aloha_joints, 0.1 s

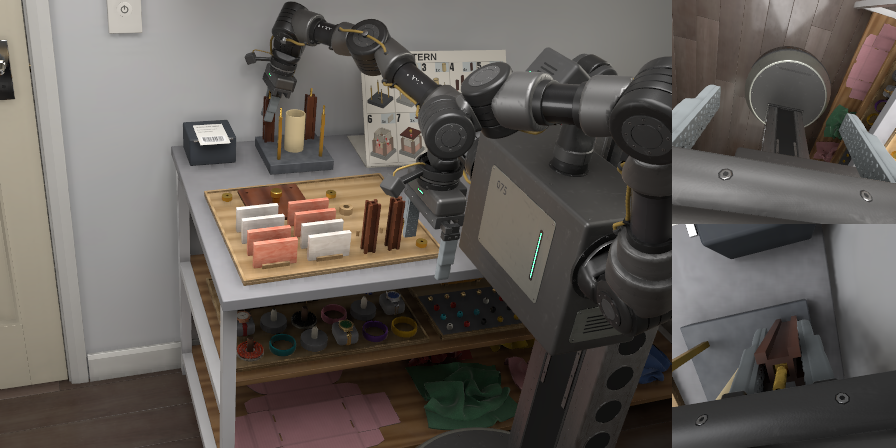R joints -38 112 3 35 -66 49 59, 353 -855 106, 26 -1 -97, -2 -100 0, 25. L joints 161 15 -122 117 -45 56 -164, 369 112 308, 0 0 -100, 0 -100 0, 110. Torso joints 570. Base. Camera 897 1038 982, -32 -79 -52, -94 33 8
[2.817, 0.254, -2.137, 2.042, -0.792, 0.980, -2.871, 1.00, -0.668, 1.948, 0.050, 0.611, -1.145, 0.856, 1.027, 0.23, 0.570, 0.000, 0.000, 0.000]

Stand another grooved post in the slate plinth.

[2.816, 0.251, -2.138, 2.038, -0.792, 0.982, -2.874, 1.00, -0.685, 1.953, 0.041, 0.609, -1.119, 0.875, 1.048, 0.33, 0.570, 0.000, 0.000, 0.001]
